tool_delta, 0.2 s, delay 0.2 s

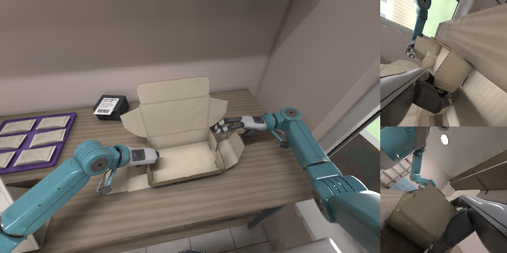R 141 466 373, -72 69 -5, -69 -72 -5, 96, tips 15 -12 123, 21 106 124, 4 106 125. L -151 523 304, -9 90 43, -97 2 -24, 0, tips 15 -37 124, 21 -48 125, 5 -50 125. Base. Head -11 48. Camera 557, 0 74 67, 100 0 0

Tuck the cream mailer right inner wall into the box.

R500500500t500501500i500500500m500500500 L503501503500497500500t505465481i497523486m500513492 B500500500 E500500
